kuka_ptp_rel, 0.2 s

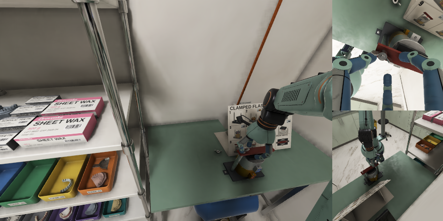R joints 34 4 112 5 58 61, 327 -215 199, -1 0 -100, -13 -99 0, 49, tips 0 -32 147, 28 16 147, -29 16 147. Torso joints 277. Base. Camera 57 196 663, 79 -13 -60, -16 -99 0

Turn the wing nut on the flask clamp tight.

PTP_REL {A1 -0.05, A2 -0.39, A3 0.53, A4 0.23, A5 -0.49, A6 1.64}
GRIP(51.6)
SET_thumb({thumb_x 0.0, thumb_y -1.6, thumb_z -0.2})
